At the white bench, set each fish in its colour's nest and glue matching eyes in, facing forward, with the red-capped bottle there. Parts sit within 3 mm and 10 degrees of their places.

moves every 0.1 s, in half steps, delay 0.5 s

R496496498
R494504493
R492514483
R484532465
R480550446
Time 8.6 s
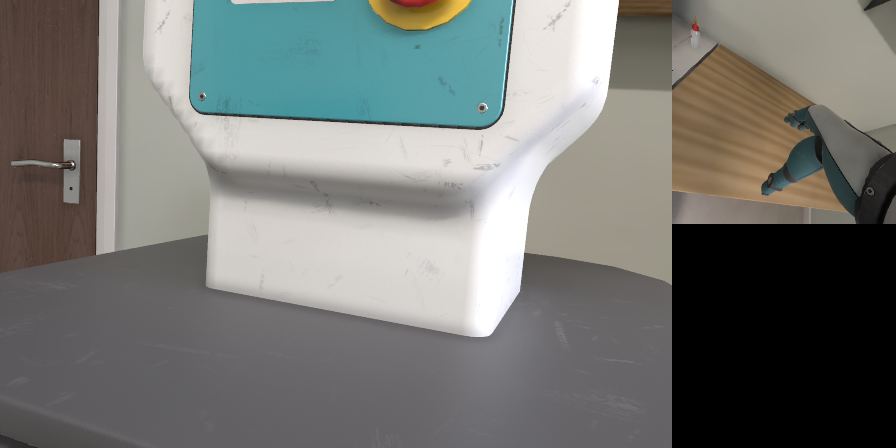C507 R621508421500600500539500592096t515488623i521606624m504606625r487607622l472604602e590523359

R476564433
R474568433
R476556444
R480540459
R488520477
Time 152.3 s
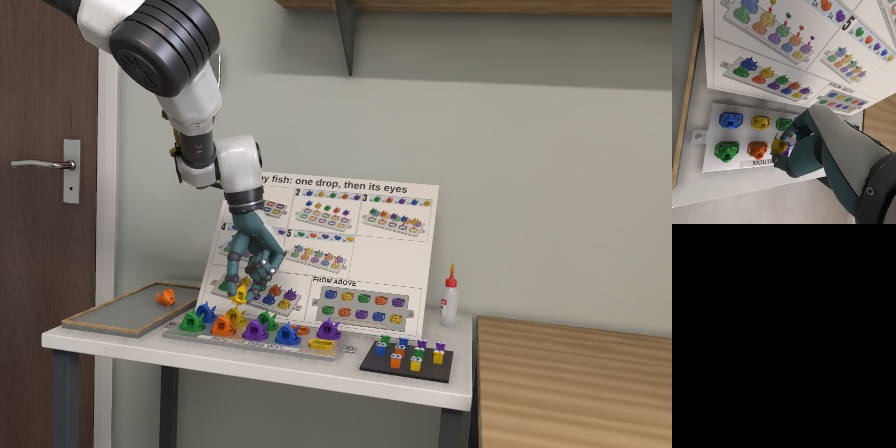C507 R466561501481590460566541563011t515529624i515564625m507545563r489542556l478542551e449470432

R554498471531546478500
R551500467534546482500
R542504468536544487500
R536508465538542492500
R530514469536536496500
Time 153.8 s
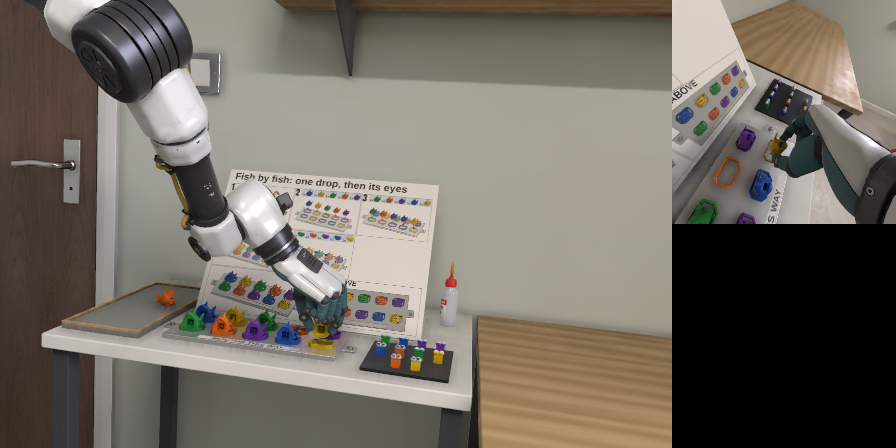C507 R499569486506596529597501477011t515529624i515564625m507545563r489542556l478542551e443474420

R495494502
hold
R497496501
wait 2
R498502504503500499500
R498508504503498497500
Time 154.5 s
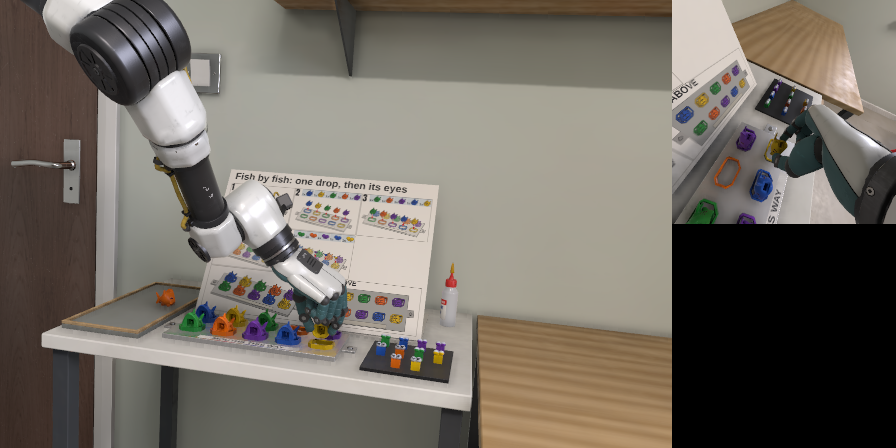C507 R499569487506596529597501477011t515529624i515564625m507545563r489542556l478542551e443474420

R498512504503498497500
R497508503
R497504501
hold
R498498499
R497498497
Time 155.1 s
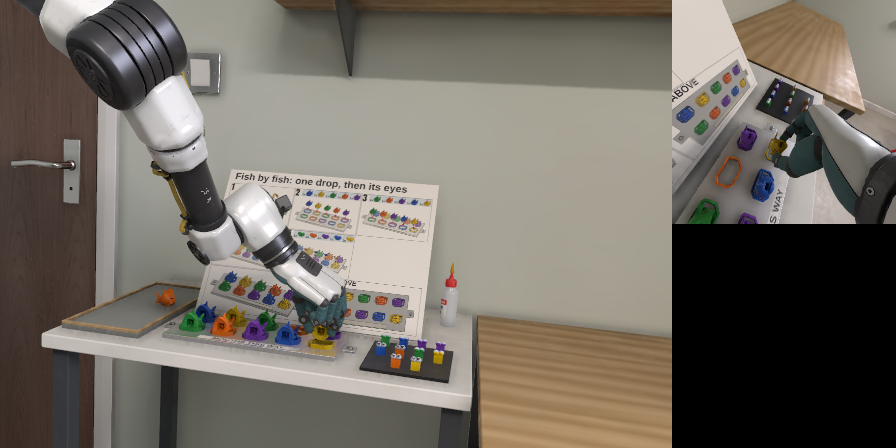C507 R499569487506595530597501477011t515529624i515564625m507545563r489542556l478542551e442476420

R497500497
R496502498
R497502501
R499500502t501509498i501491498
R499500502t500503499i500497499
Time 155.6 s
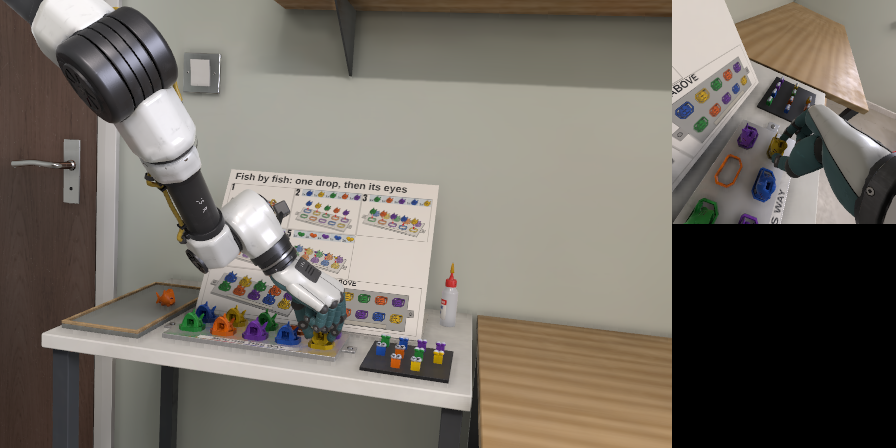C507 R499572487507595531597500478011t515529624i515564625m507545563r489542556l478542551e440479420

Rt500499500i500501500
Rt500497500i500504500
Rt500496500i500506500
Rt500495499i500508500m500498503r500500503l501498503
Rt500497500m500499506r500499504l500499503
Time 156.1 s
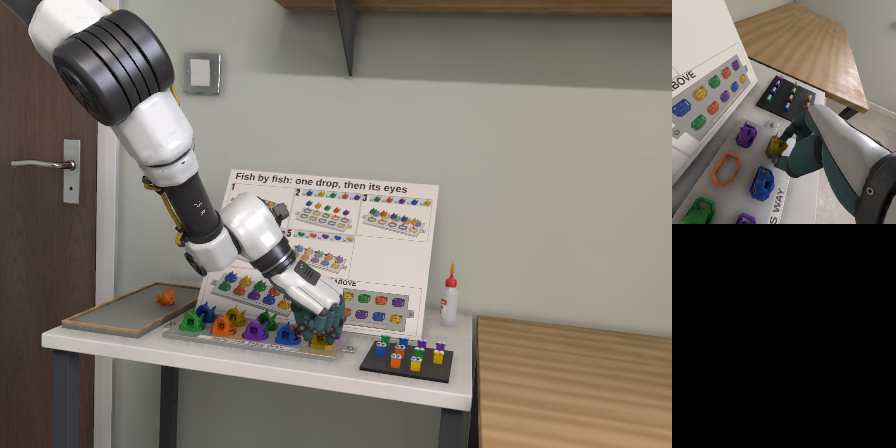C507 R499573486507595531597500478012t515528624i515564625m507545563r489542556l478542551e439480419

Ri500502500r501498507l500499504
Rm499500506r500500504l500499502
Rm499500506r500500504l501498504
Rr500500502
Rm500500502r500500502l501499504
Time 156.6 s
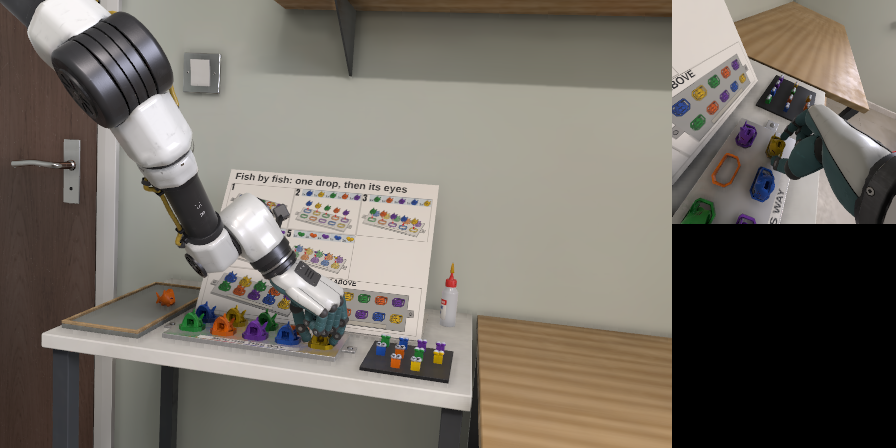C507 R499573486507595531597500477019t515524624i515570625m507545563r489542556l478542551e439480419

Rm500500501r500500502l500500502
Rm500500501r500500502
R497490501r500499501
R497480501r500499501
R498468506496496500500
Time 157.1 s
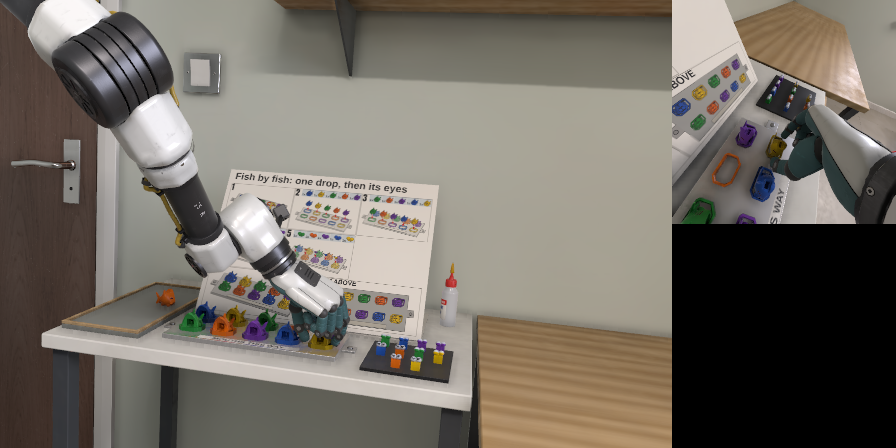C507 R499573486507595531597500478021t515522625i515572625m506543572r490541563l478539557e439480419

R495460511488490497500
R492458518477480497500
R486464529468468497500
R479472534463462500500
R471480538462458503500
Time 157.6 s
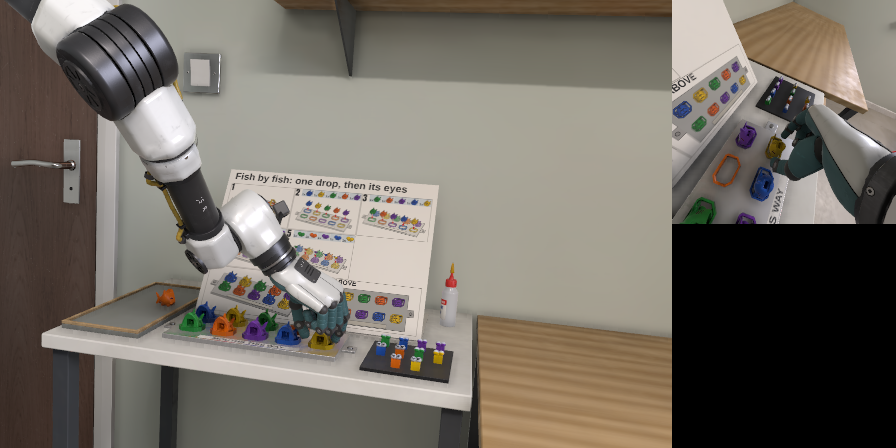C507 R499571486507595531597500478021t515522625i515572625m506543574r490540566l478539559e440478419

R467484538462456508500
R462486538465456511500
R458488538469456513500
R451490538471452516500
R449492537473450517500
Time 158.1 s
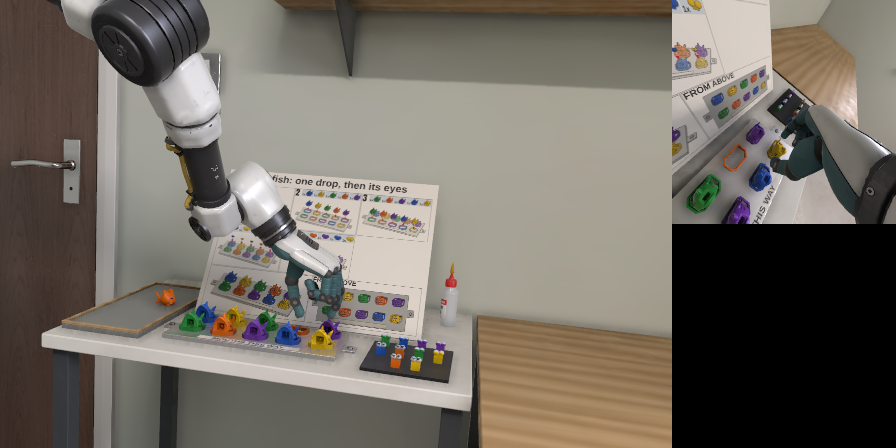C507 R495563492503600509600497502021t515522625i515572625m506543574r490540566l478539559e447468424

R447492538477448518500
R446492536479448519500
R444492535481444520500
R444494535484444522500
R445494533487442521500
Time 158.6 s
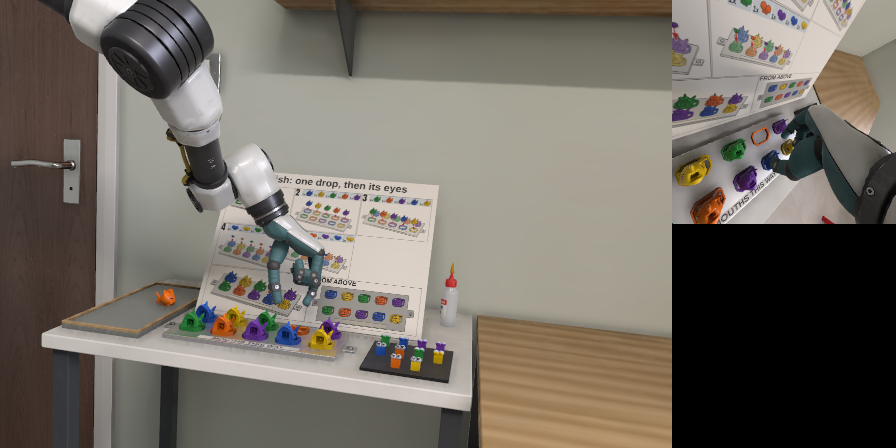C507 R486561499496598482593511536021t515522625i515572625m506543574r490540566l478539559e447471429

R445492533490442519500
R444492530494442519500
R444492530496442520500
R446494529498440519500
R447494527500440520500
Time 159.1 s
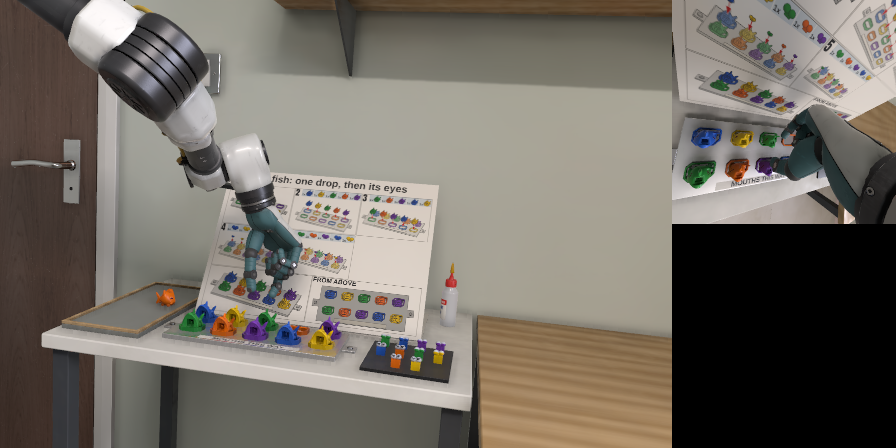C507 R471560508493592461559536572021t515522625i515572625m506543574r490540566l478539559e445478434

R447496527503440519500
R448496526506442518500
R448496526507442518500
R449496524510442517500
R450498525515442517500
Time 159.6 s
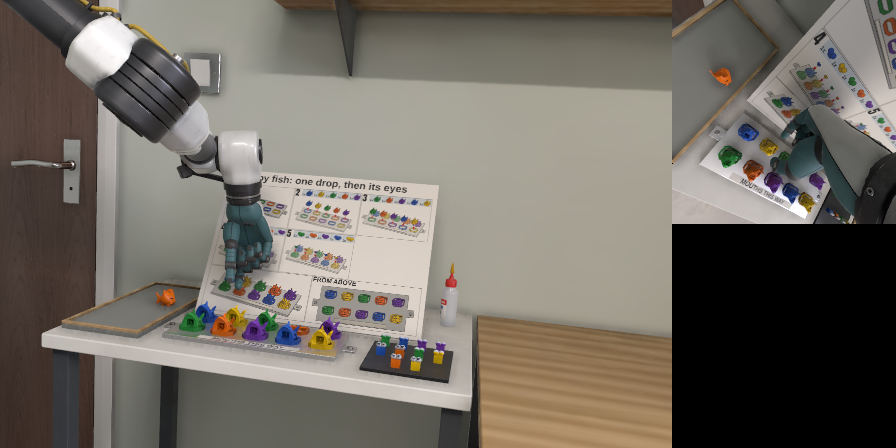C507 R458559516500589454509545589021t515522625i515572625m506543574r490540566l478539559e442484439

R449500524516442518500
R450502525517444516500
R450506525519444517500
R450510525523446518500
R449514522525448517500
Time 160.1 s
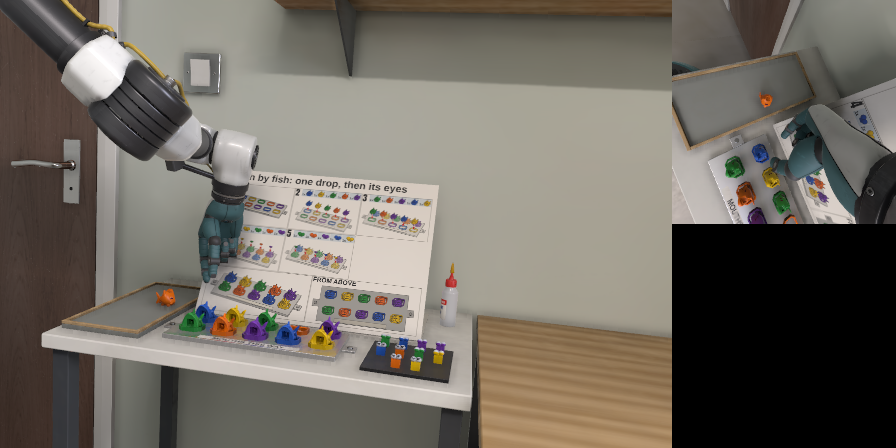C507 R445558522508592462458537583021t515522625i515572625m506543574r490540566l478539559e438490444

R452518521528450516500
R460518518524458515500
R470516513517472511500
R481510509510484507500
hold
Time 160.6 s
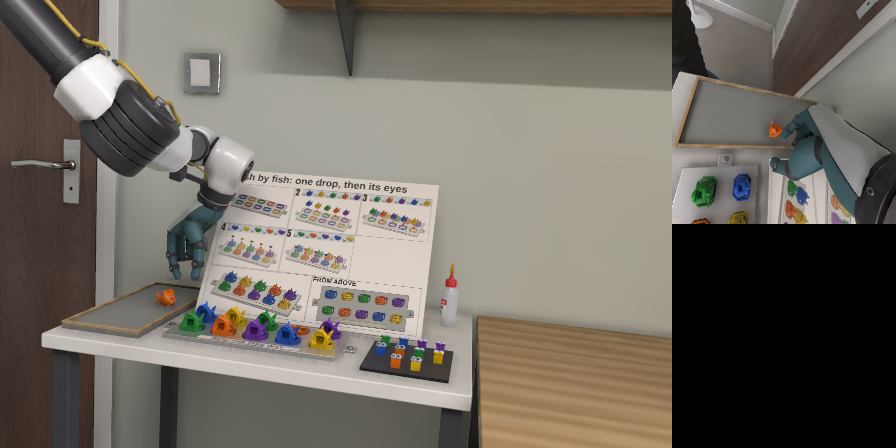C507 R433561529507598483419515556021t515522625i515572625m506543574r490540566l478539559e433496450

hold
hold
hold
hold
R499498497
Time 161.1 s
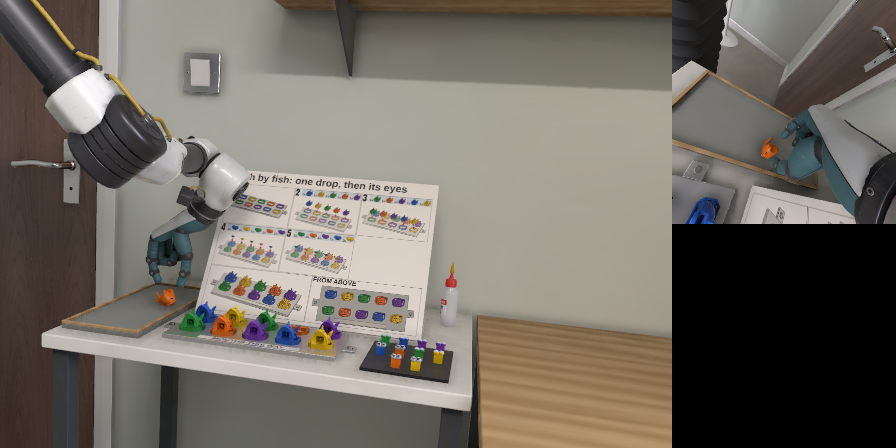C507 R425565534500600499406500534021t515522625i515572625m506543574r490540566l478539559e428500454

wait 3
R498504499
R498514499
R496526498
R498530499
R498526499
R498516499
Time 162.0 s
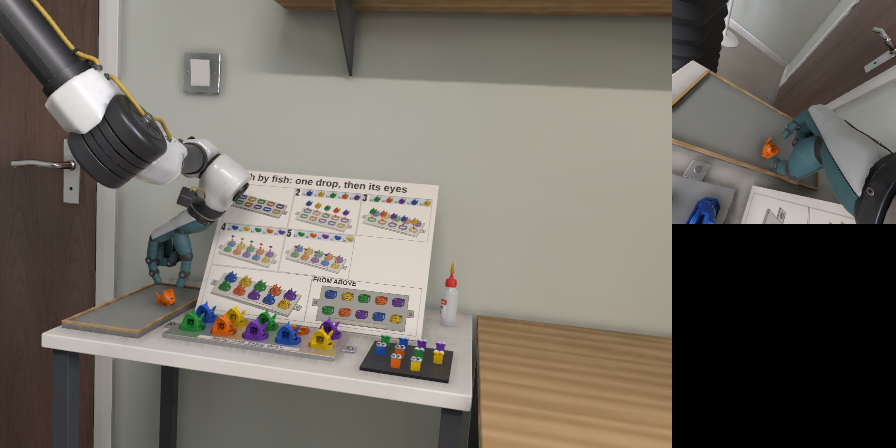C507 R425565533500600500406500533021t515522625i515572625m506543574r490540566l478539559e428500454

R498506499
hold
hold
Rt500506500i500496500
hold
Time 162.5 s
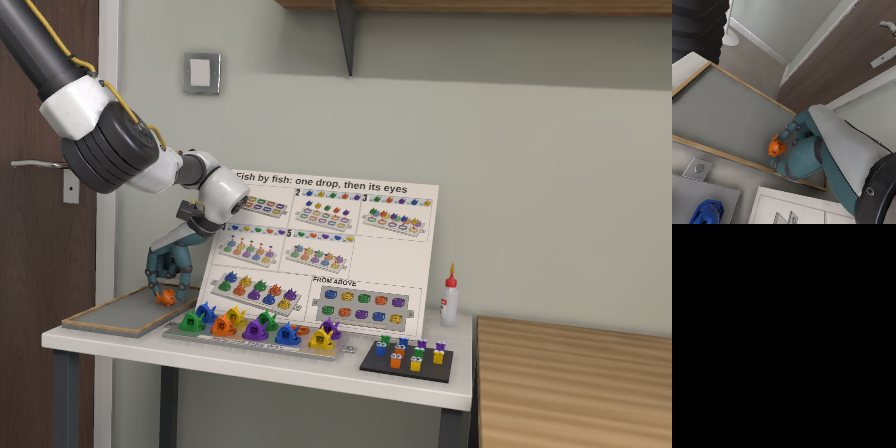C507 R425572533500600500406500533021t515522625i515572625m506543574r490540566l478539559e424503456

Ri500496500
Rt500505500i500496500
Rt500505500i500496500
Ri500496500
Rt500502499i500498499
Rt500506498i501493498m500500498r500500498l501500499
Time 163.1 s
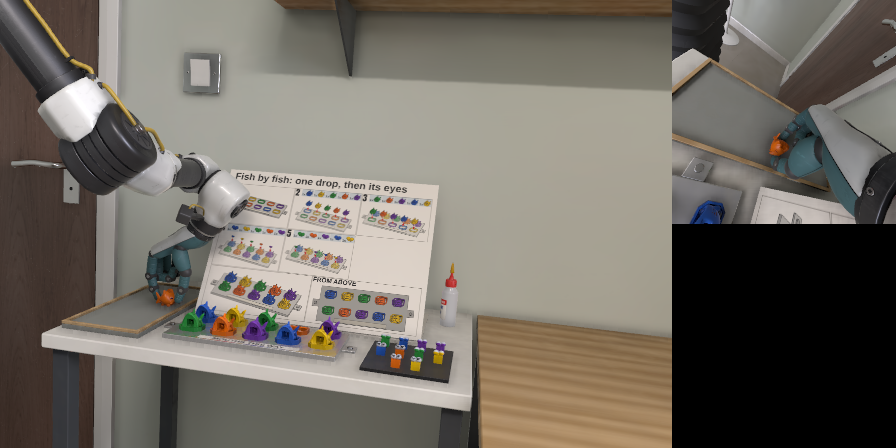C507 R425573533500600500406500533016t515526625i515570625m506543574r490540566l478539559e424503456

Rt501511496i502489497m500500497r500500497l501501497
hold
Rt501511497m500500497r500500497
Rm500500497r500500497l501500498
Rm500500497l500500498
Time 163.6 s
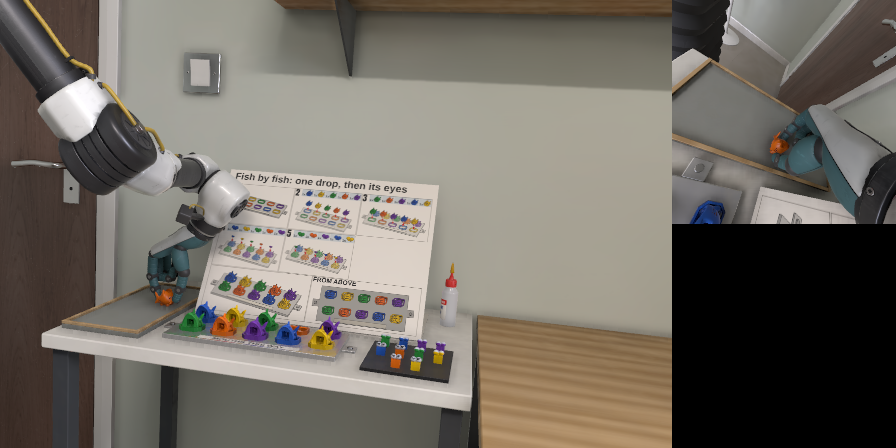C507 R425573533500600500406500533011t515529625i515567626m506543574r490540566l478539559e424503456

Rm500500497r500500497l500500498
Ri500489497m500500497l500500498
Rm500500497r500501497l500501498
R498492499
R498482499m500500497r500501498l500501498
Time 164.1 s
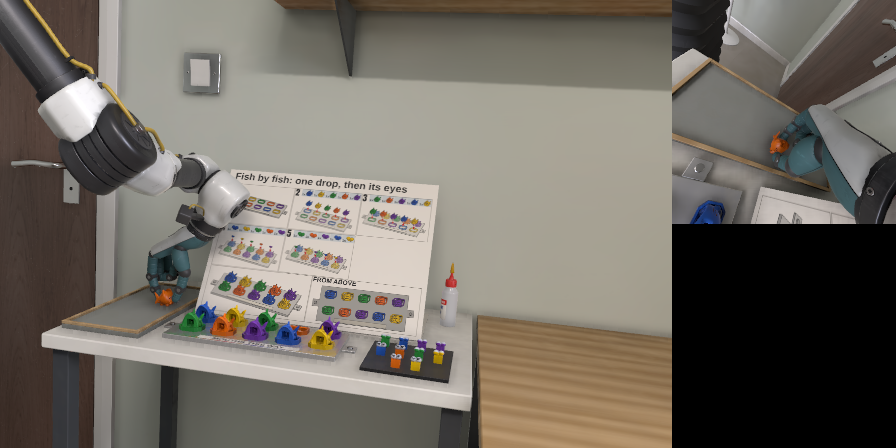C507 R425573533500600500406500533010t515531624i516566625m506544570r490540562l479540556e424503456

R501470498496504498500
R507458494491512496500m500501498r500501498l500501498
R514456488483524493500
R522464483477534488500
R529472478469544485500m500501500r499502499
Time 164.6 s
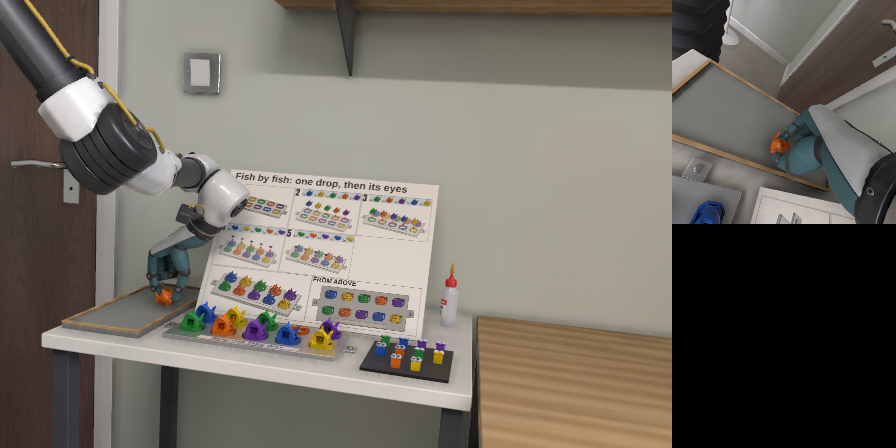C507 R425572533500600500406500533010t515530624i515566625m506543565r490541558l478541553e424503456

R534478475468548482500
R538484473471552481500
R541486474474554480500
R541488474476554479500
R542488477478554480500
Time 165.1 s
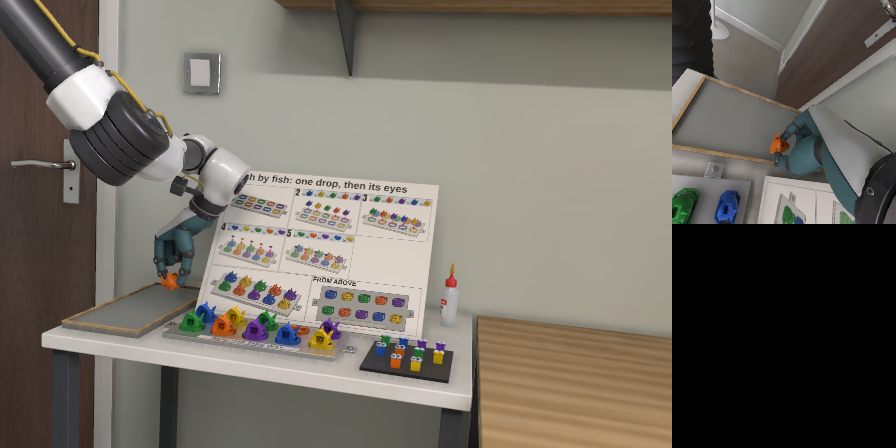C507 R429563530505599486414511549010t515530624i515566625m506544563r490542556l478542551e429499452

R541490476480556481500
R542492479483556480500
R543494481485558479500
R545496482490558478500
R545496482492558479500
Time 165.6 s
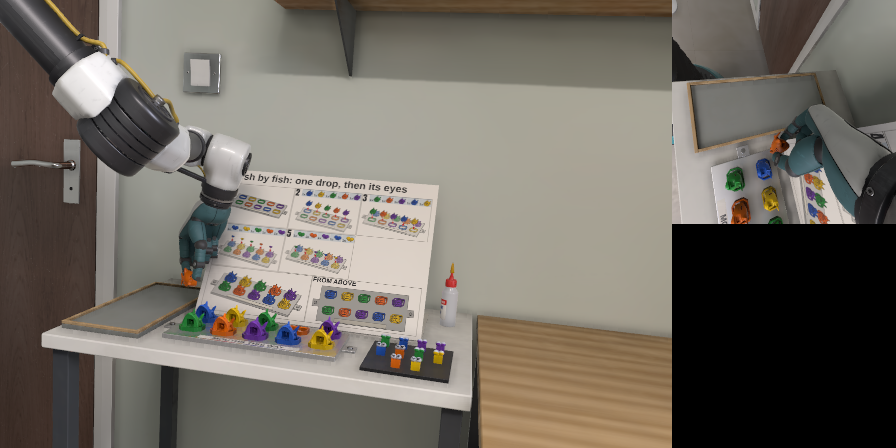C507 R439560523508592462444536575010t515530624i515566625m506545563r490543556l478542550e433495448

R545496482494558478500
R545496482494558478500
R544496484497558477500
R544496484501558477500
R544498484504558476500
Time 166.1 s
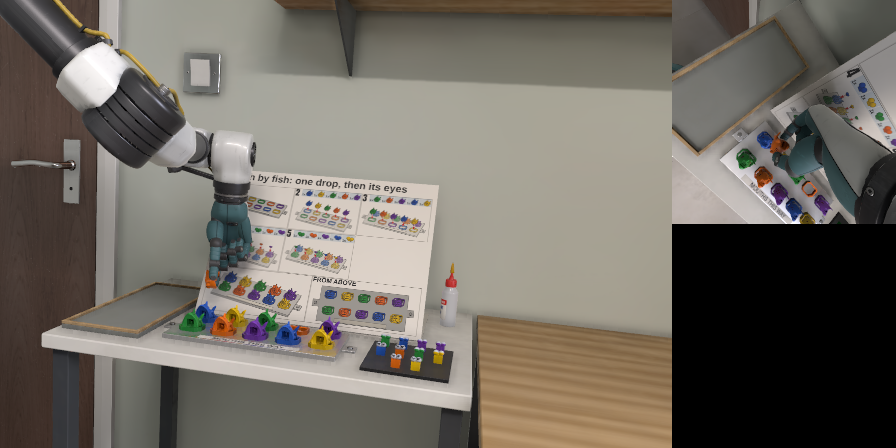C507 R451559516499585447498553585010t515530624i515566625m506545563r490543556l478542550e436492445

R542498483506558476500
R542498483506558476500
R542498483508556475500
R541500485513554475500
R540502482515554474500
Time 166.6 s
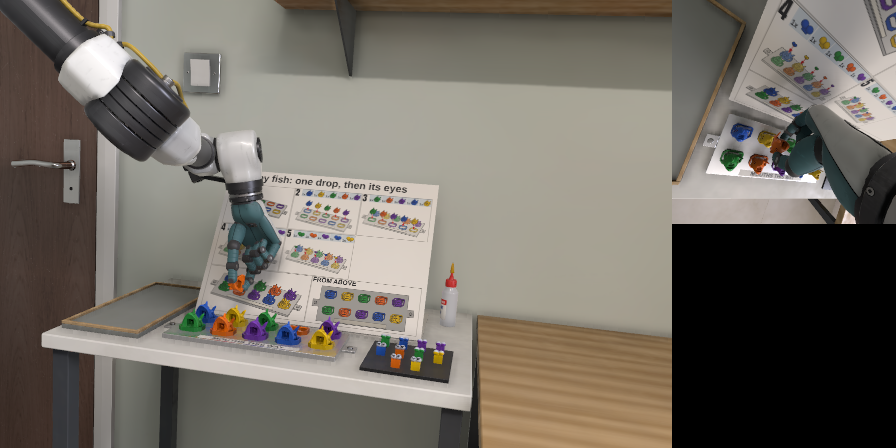C507 R461558512488584447545552573010t515530624i515566625m506545563r490543556l478542550e438490442

R540502482517556475500
R537504483519554476500
R536506483522554474500
R531508483524552475500
R529510484527550477500t500510497i502489497
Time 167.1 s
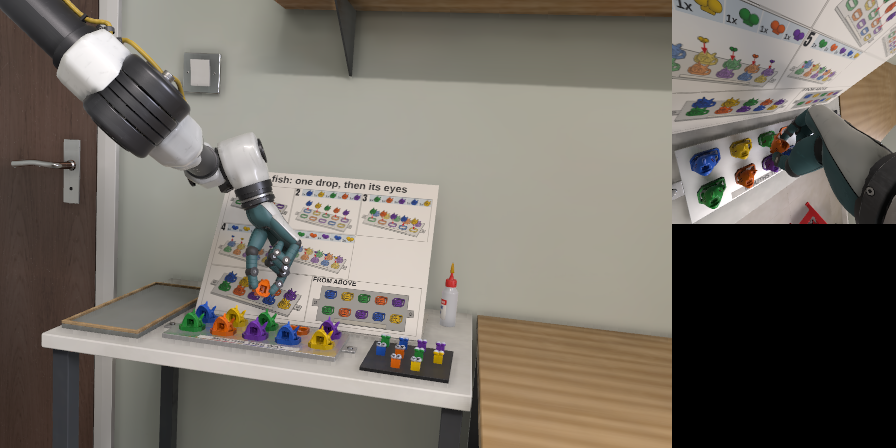C507 R474559508484592463586531539010t515530624i515566625m506545563r490543556l478542550e439489440

R523516486526544479500
R516524487522536483500
R507526494515524489500
R503522499507512494500
R500514500
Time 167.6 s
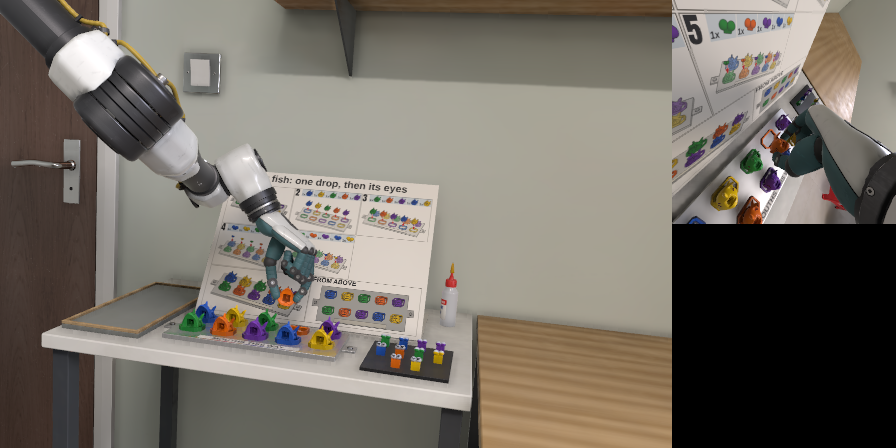C507 R484562505492599488600508498010t515530624i515566625m506545563r490543556l478542550e437490437

hold
hold
hold
R497498501
hold
